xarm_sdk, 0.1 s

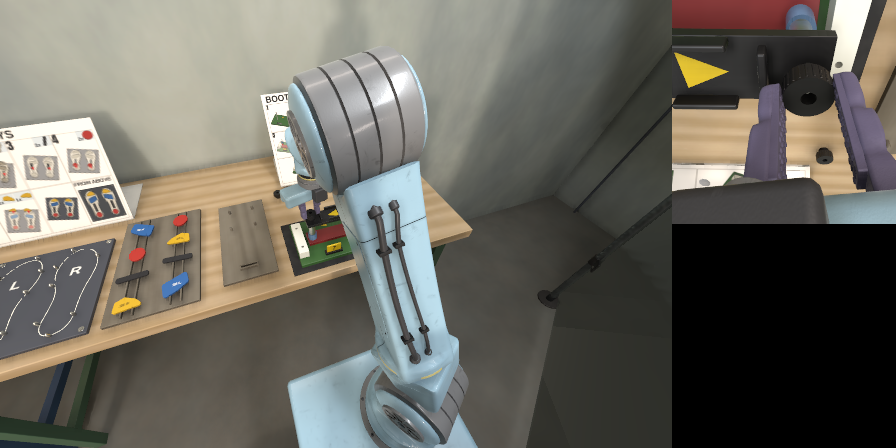R 492 46 987, 0 0 -100, -23 97 0, 26. Camera 15 158 1448, 65 -23 -73, -34 -94 0
arm.set_servo_cartesian([492.3, 46.1, 986.5, -179.9, 0.0, -167.0])
arm.set_gripper_position(311)

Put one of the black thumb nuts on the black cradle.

arm.set_servo_cartesian([491.2, 46.0, 984.6, -179.9, 0.0, -172.0])
arm.set_gripper_position(15)
